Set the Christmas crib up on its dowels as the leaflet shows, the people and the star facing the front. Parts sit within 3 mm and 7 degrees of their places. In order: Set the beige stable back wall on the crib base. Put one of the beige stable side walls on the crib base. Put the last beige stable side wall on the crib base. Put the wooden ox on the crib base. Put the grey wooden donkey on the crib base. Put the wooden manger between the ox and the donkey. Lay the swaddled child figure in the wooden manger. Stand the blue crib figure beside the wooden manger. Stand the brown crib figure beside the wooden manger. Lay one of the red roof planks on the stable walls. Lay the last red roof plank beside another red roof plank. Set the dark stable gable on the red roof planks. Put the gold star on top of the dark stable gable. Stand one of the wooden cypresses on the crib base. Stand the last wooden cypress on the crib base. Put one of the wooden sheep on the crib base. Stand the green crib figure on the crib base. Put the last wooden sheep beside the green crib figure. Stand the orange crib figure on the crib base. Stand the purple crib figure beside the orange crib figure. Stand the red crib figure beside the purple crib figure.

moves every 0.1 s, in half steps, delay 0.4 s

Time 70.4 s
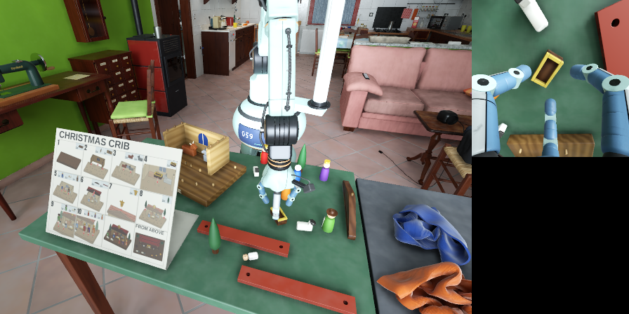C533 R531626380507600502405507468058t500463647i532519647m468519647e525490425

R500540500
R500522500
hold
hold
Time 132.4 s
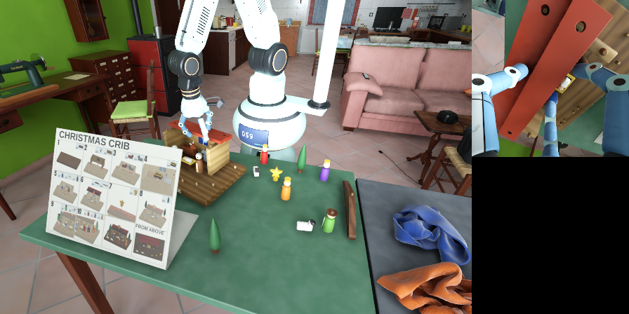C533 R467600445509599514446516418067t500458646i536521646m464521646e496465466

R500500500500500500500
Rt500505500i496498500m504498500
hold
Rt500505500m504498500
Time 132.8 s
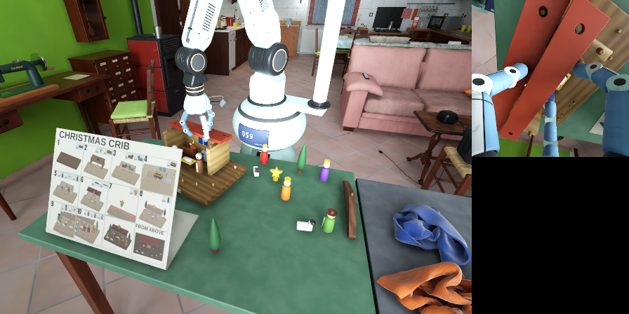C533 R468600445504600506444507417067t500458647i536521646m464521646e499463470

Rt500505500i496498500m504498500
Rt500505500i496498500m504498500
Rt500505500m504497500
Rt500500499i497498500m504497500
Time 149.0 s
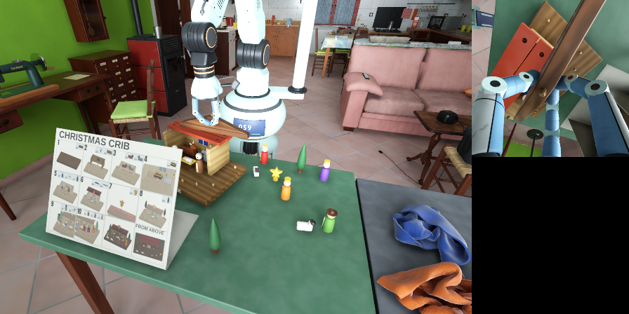C533 R476582433506600504456506410014t500476647i509507643m494507643e502461487

R468536511
R489536504
R499524502t500512495i500494498m501490497
hold
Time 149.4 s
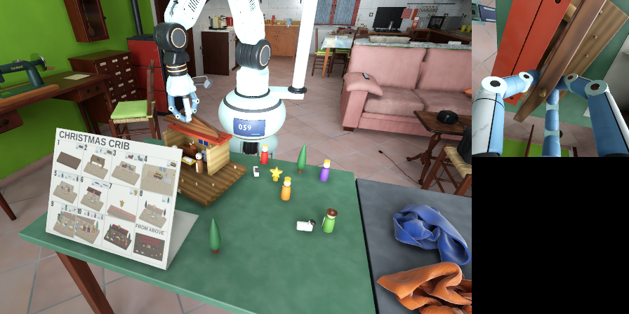C533 R456585442506600504444507418014t500476647i509507643m494507643e494463489

hold
hold
R503502497502500501500
R504506495
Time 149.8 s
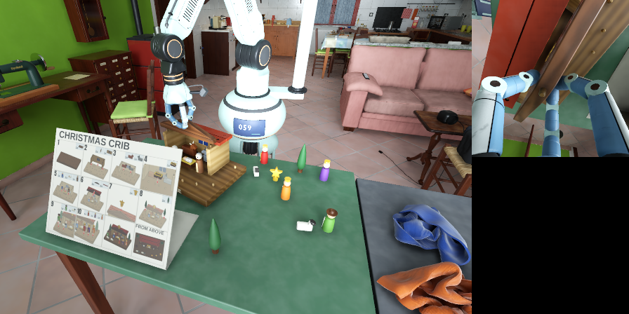C533 R453591443506600504444507417014t500476647i509507643m494507643e489465485

R503508497503500500500
R501508498
R500508500i500494499m500490498
R502508501
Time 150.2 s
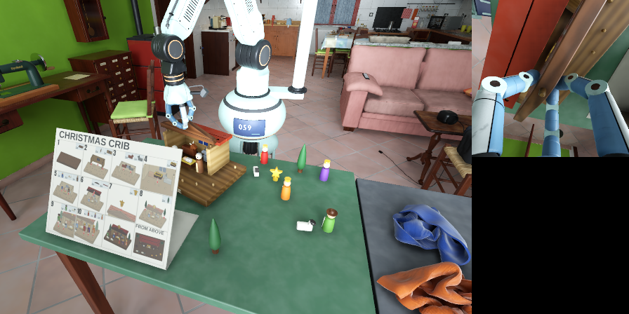C533 R454591443505600505444507417014t500476647i509507643m494507643e489466485

R502508501
R500506500t500511495i496496497m505494496
R500508500
R500508500
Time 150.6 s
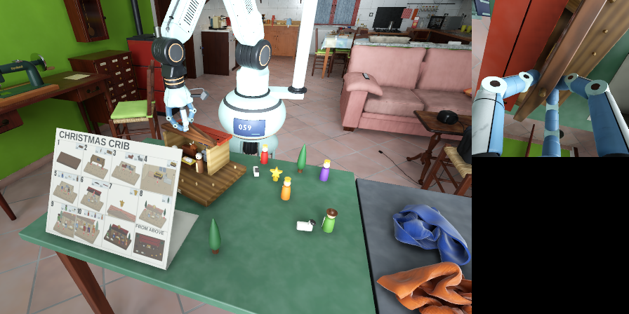C533 R454593442505600506444508418014t500476647i509507643m493507643e489467483

hold
hold
hold
R500500500t500505498i499497499m502496498
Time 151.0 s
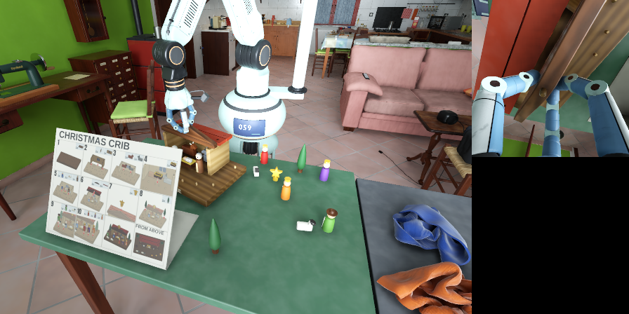C533 R454595443506600506444508418014t500476646i508508643m494508643e488467482

Rt500499500i500499500m500499500
Rt500498500i502501500m498501500
Rt500497500i504502500m496502500
Rt500493500i512506502m485507502
Rt500492500i514506503m483507503
Rt500497500
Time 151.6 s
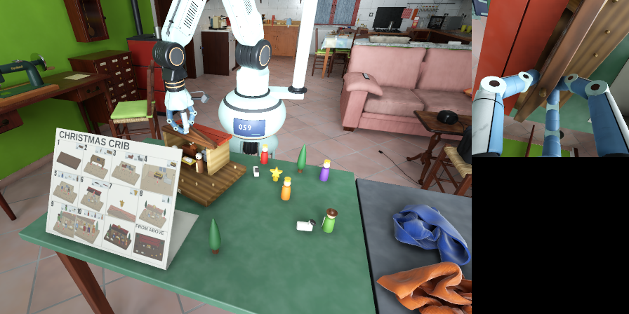C533 R454595442505600506444508418015t500475647i509508643m494508643e488468482

Rt500502500i507502502m492502501
Ri504501501
hold
hold
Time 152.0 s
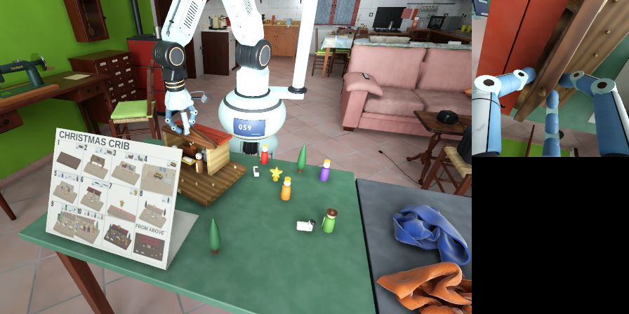C533 R454595443505600506444508418034t500468647i518512644m482513645e488468482

R500478500t500505500i497498501m503498501
R500456500
R504436501t500501500i499500500m501499500
R513430500t500504499i495497498m505497498
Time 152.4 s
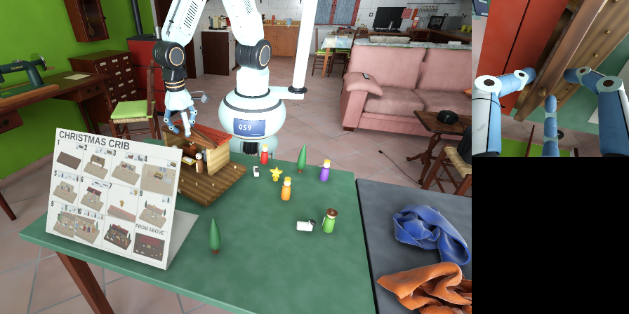C533 R454595443506600506444508418043t500470647i525514646m475515646e488468482

R531438499t500501500i499499500m501499500
R552454498
R578476498500498500500
R599496498500496500500
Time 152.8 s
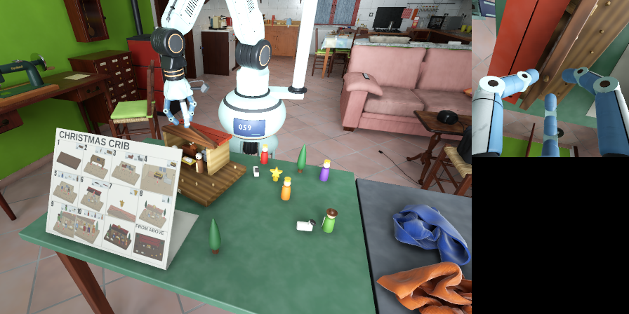C533 R455585443505600506444508418037t500474647i523513647m477513647e491464487

R611516496500492500500
R613530493500488500500
R616544490500486500500
R614552486498484499500
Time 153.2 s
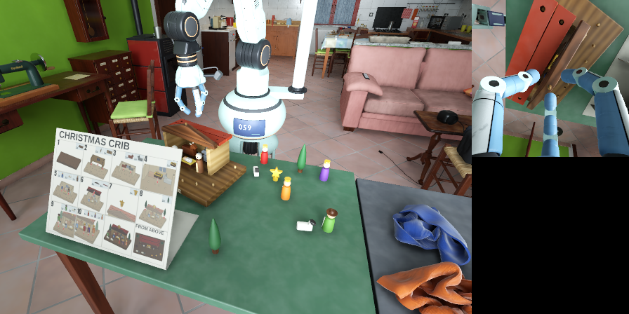C533 R468577442505600506445507417034t500475647i522512647m478513647e500459494

R604562479500484497500
R596568469500484497500
R596572464498484499500
R597570459498484499500
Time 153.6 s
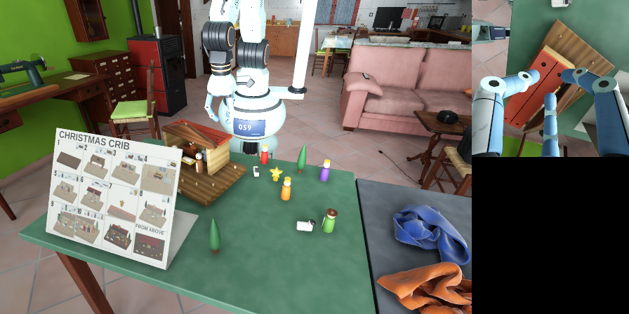C533 R493584441503600506452507412034t500475647i522512647m478513647e508458494

R600564465498484499500
R600558475498486499500
R586560482498488499500
R563564489498490499500
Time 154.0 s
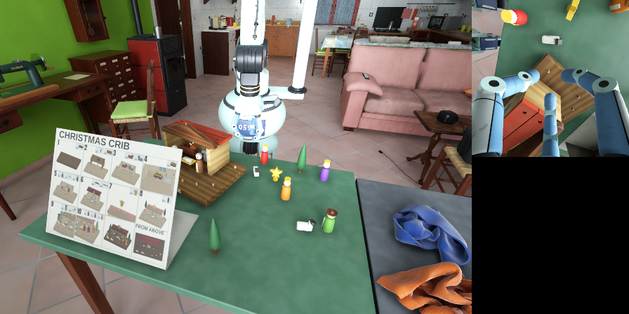C533 R514598434502600507463507407034t500475647i522512647m478513647e513463481

R535562492
R514550496
R503530500
R502510501500498500500
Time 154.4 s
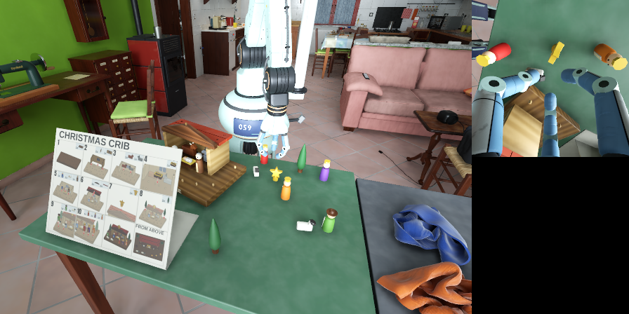C533 R533611429501600507473507404034t500475647i522512647m478513647e523472468

hold
R500500500
R498504499
R498522499501500498500
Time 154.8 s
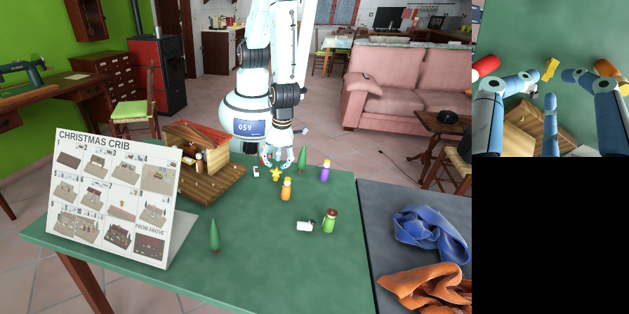C533 R536620429502600506474507404034t500475647i522512647m478513647e527479460

R501540498
R501546498
R501538498
R500522500
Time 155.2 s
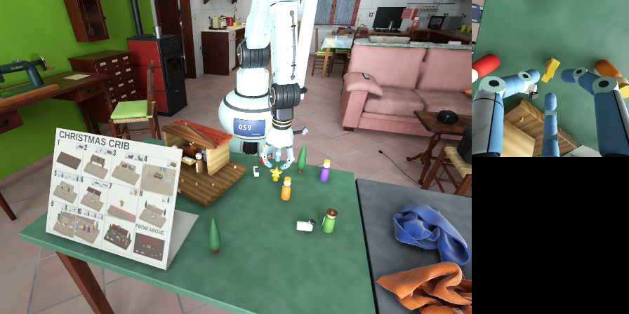C533 R536621429502600506475507403034t500475647i522512647m478513647e527479460

hold
R500500500
Rt500505500i495498500m505497500
hold
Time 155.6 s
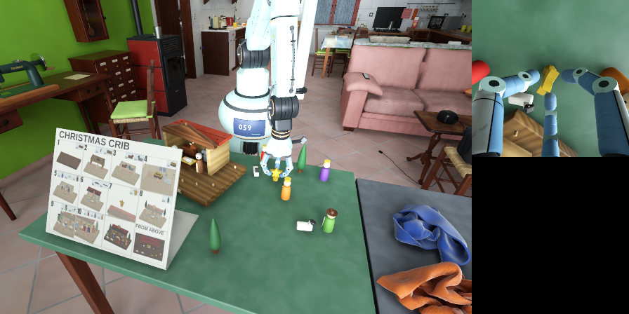C533 R537630428502600507475508403034t500475647i522512647m478513647e528486454

Rt500505500i495497500m505497500
Rt500505500i495497500m505497500
Rt500505500i495497500m505497500
Rt500505500i495497500m505497500
Rt500500499i495497500m501499500
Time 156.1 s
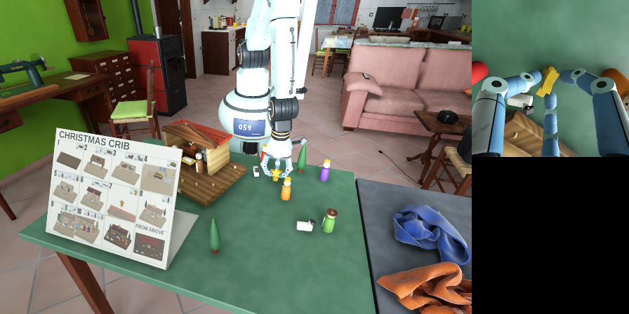C533 R537630428502600507475507403027t500479647i519511647m481511647e528486453

Rt500499499i495496499m500500499
Ri494496499
Rt500505499i497497498m505496498
Rt500510496i493495495m511493495
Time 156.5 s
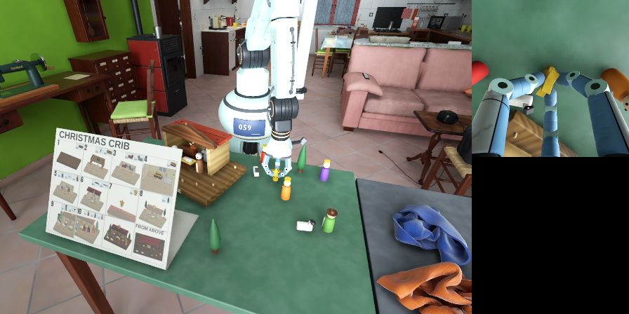C533 R537630428502600507475507403017t500483647i514509647m486508647e528486453

Rt500514494i490493492m514491492
Ri491492493m510492494
Rt500513494i493491495m506493496
Rt500512495i494491495m505492496
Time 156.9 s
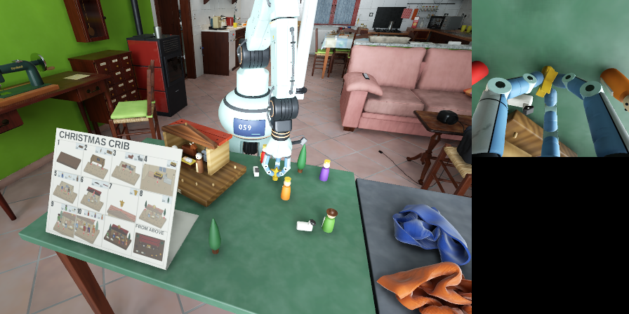C533 R537630428502600507475507403014t500481647i509506647m487508646e528486453

Ri495491495
hold
R500498500i495490495m504491496
R500482500
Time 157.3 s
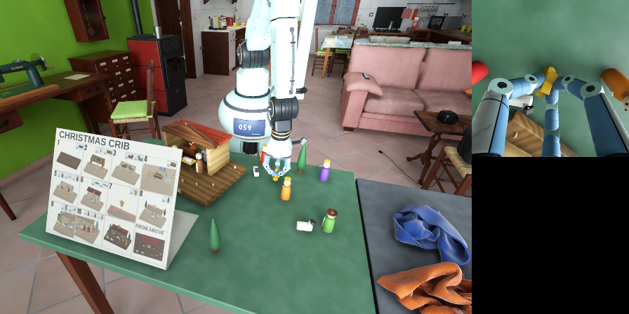C533 R537630428502600507475507403007t500483646i506506645m493506644e528486453

R496462502i496490496
R482444506500502500500i491492494m509493495
R466434511500506500500
R442426518500508500500
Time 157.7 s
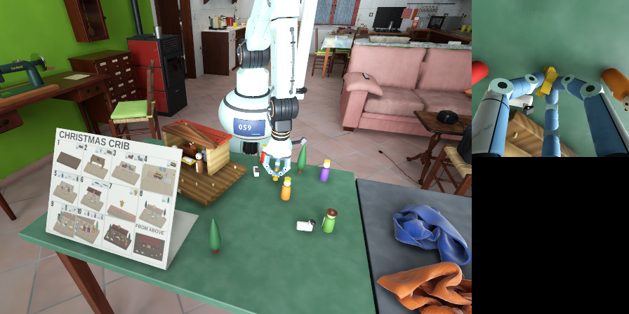C533 R537630428502600507475507403007t500483647i506506645m493506644e528486454

R423424526500510500500
R412426527502512501500
R406428525502512501500
R404428521502512501500
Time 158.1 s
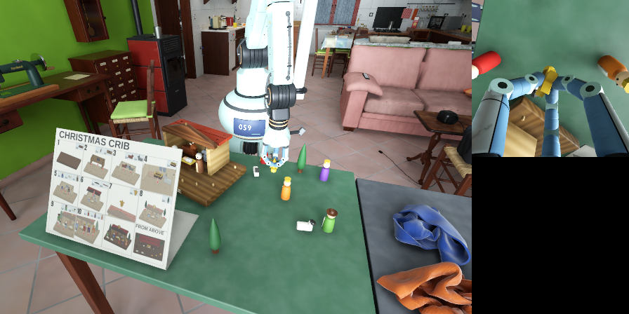C533 R533619430502600507473507404007t500483647i506506645m494506645e524478461

R403424519502514501500
R402424516502516501500
R403424509500514503500
R400426507500514503500
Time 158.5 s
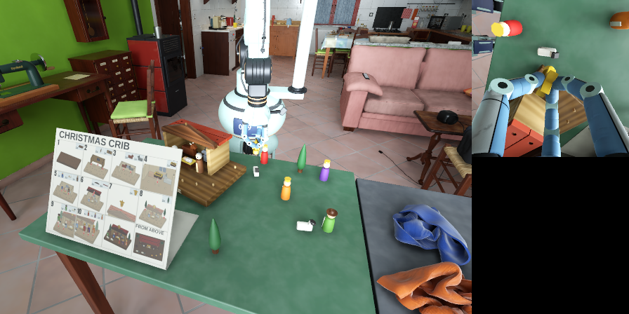C533 R515603435503600506465507406007t500483647i506506645m494506645e514466476

R397428507503514503500m507492494
R394440507503512503500
R389450511502512501500
R399468514502510501500
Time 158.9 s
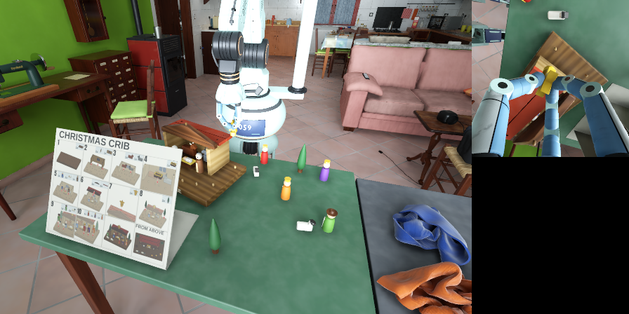C533 R494586438504600506456507411007t500483647i506506645m494506645e508459490

R408482516500506503500
R429504512500504503500
R451520510
R475532503
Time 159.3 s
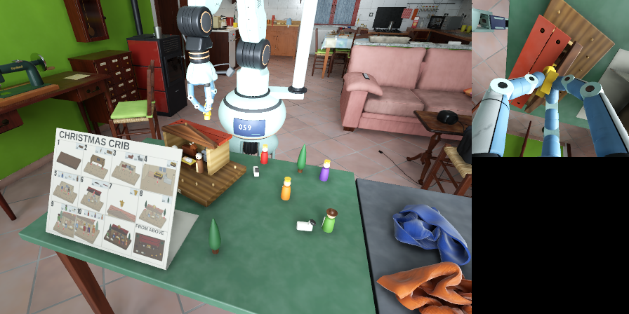C533 R471573441504600506447507415007t500483647i506506645m494506644e504457496

R492534501
R500522500
hold
hold
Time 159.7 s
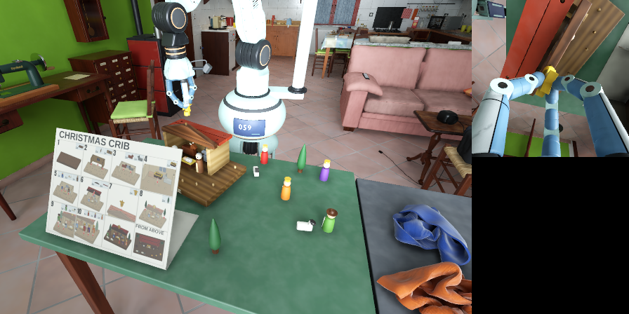C533 R456572443504600506444507417007t500483647i506506645m494506644e498459494

R500500500
hold
R501504498501500498500
R503506497501498498500
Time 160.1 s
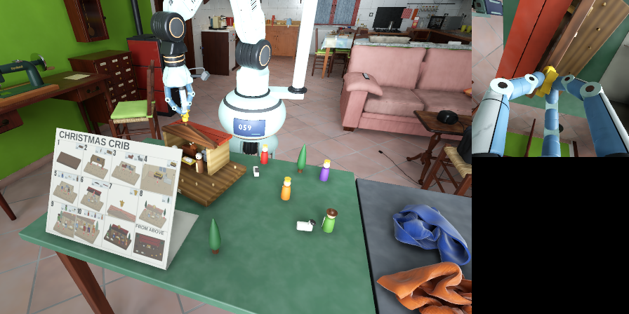C533 R454577444503600506444507417007t500483647i506506645m494506644e496461492

R501508496501498498500
R501508498
R500508500
R500508500
R500510500
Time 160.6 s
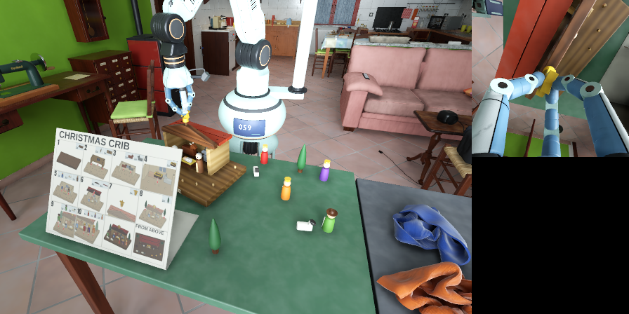C533 R455578443504600507445508417007t500483647i506506645m494506644e495461491

R500508500
R500508500
R500508500
hold
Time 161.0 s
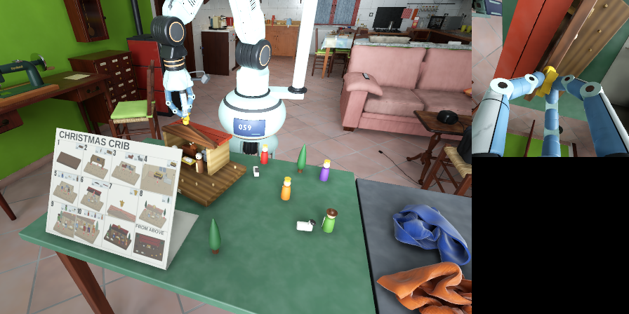C533 R455580443504600507445508417007t500483647i506506645m494506644e495462490

hold
Rt500509496i494493495m505493496
Rt500503499i498498499m502498499
Rt500499500i501501500m499501500
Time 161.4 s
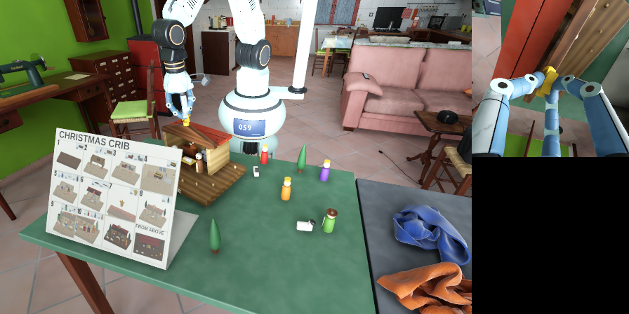C533 R455581443504600507445508417007t500483647i506506645m494506644e494462489

Rt500497500i503502500m497502500
Rt500495500i504502500m496502500
Rt500491499i513506501m488505501
Rt500495500i512504502m489504502
Rt500499500
Rm496501501
hold
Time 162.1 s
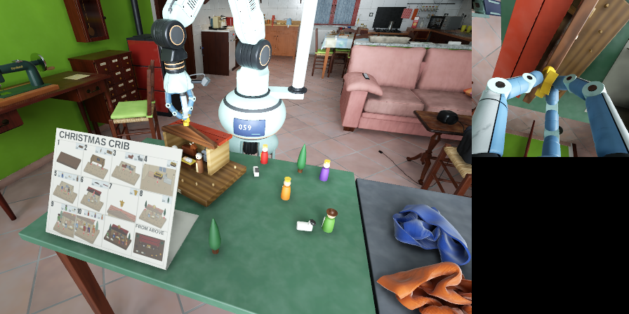C533 R455582443504600507445508417013t500480647i508508645m491508644e494462489

hold
R500478500t500498500i503501500m497501500
R501454498
R508440493500498500500i502501500
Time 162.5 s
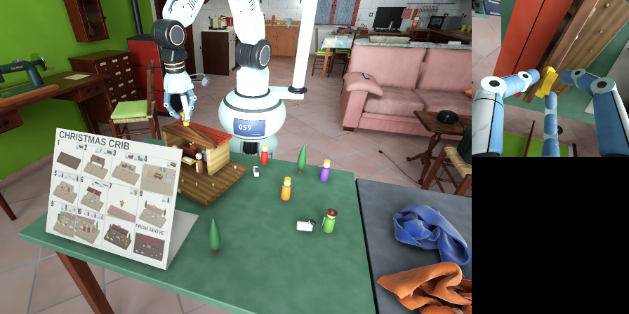C533 R455582443504600507445508417031t500476647i520512647m481512646e494462489

R518438481500494500500
R534446458499490502500
R550462435497486500500
R566482414496482502500
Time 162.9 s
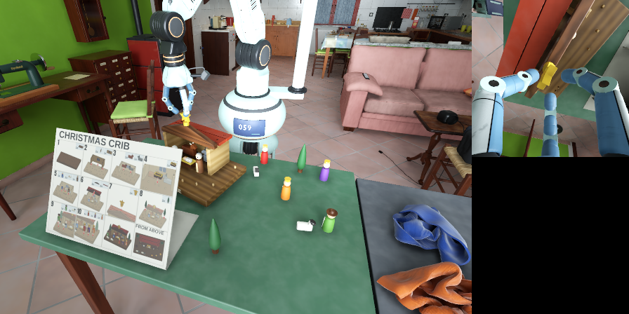C533 R455575443504600507445508417035t500474647i522513647m478512646e496461491

R574500401496476502500
R574516395494472501500
R568528393493470502500
R552538390493470502500
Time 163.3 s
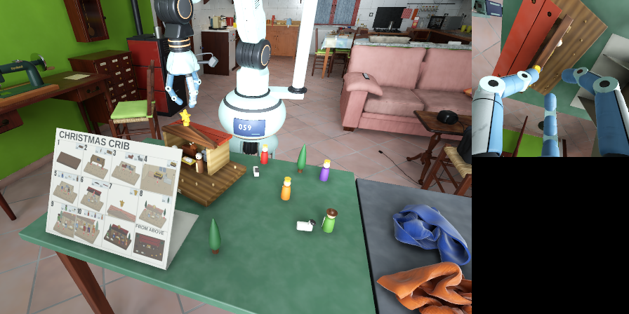C533 R463565432502600506452506412036t500474647i522513647m478513646e501459493

R539546385493470502500
R527548380492468504500
R519548380493468505500
R515548379493468505500
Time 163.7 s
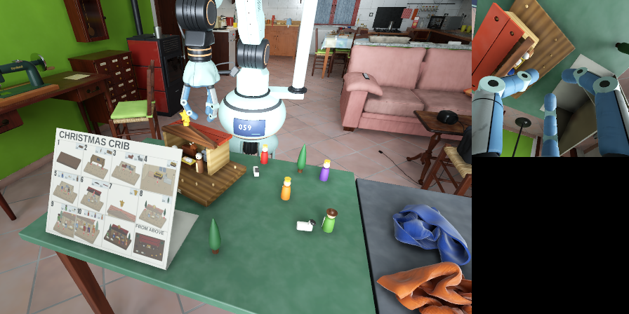C533 R479569410499600503472502404036t500474647i522513647m478513646e503464482

R511550378493470505500
R510554382493474505500
R509562387493476505500
R505568407495480503500
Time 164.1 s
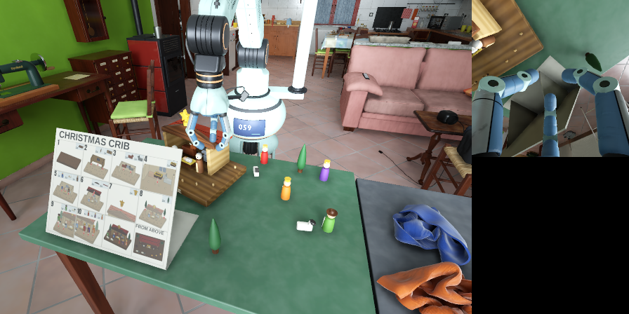C533 R484578384496600499494499400036t500474647i522513647m478513646e503476464

R502570430497484503500
R500566459497490503500
R498556480496494502500
R498530493
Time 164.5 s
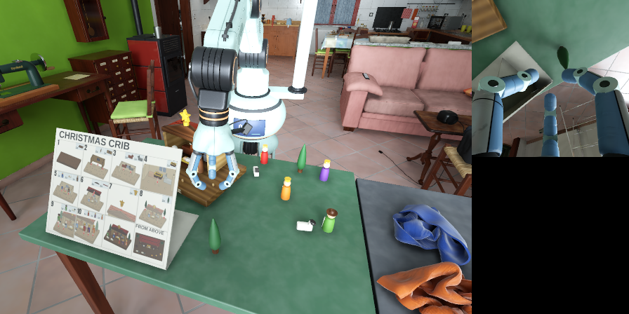C533 R487590359493600495514496401036t500474647i522513647m477513646e504498446

hold
hold
hold
hold
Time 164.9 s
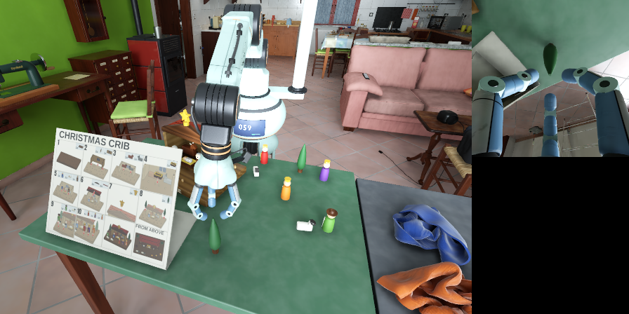C533 R487603351492599493520495402036t500474647i522513647m477513646e504514438

R497518500
R497538500
R497550500
R498548499
R500542500
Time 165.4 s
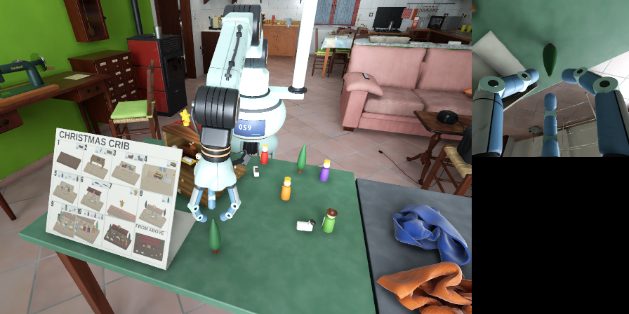C533 R487603351492599493520494402036t500474647i522513647m477513646e504514438

R500532500
R500518500
hold
hold
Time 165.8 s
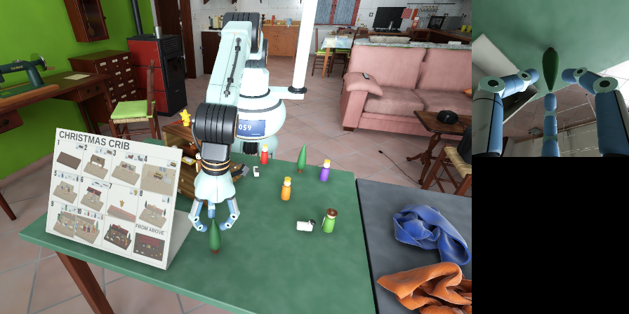C533 R487612351492599493520495402036t500474647i522513647m477513646e503519436

Rt500506500i495497500m504498500
hold
Rt500506500i495497500m504498500
Rt500506500i495497500m504498500
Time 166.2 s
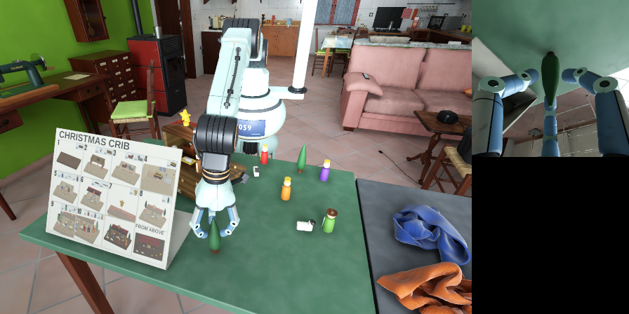C533 R487617351492599493520494402036t500474647i522513647m477513646e503522435

Rt500506500i495497500m504498500
Rt500506500i495497500
Rt500502499i498499499m501499500
Rt500505497i493496496m506496497
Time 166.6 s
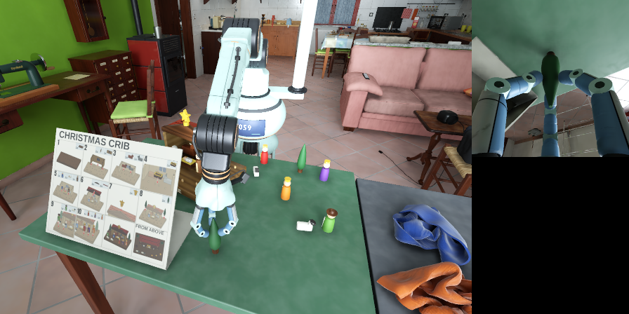C533 R487617351492599493520494402025t500480647i518510647m481511646e503522435

Rt500509495i488493493m512493494
Rt500511494i486491491m515492492
R500500500i486492492
Rt500510495
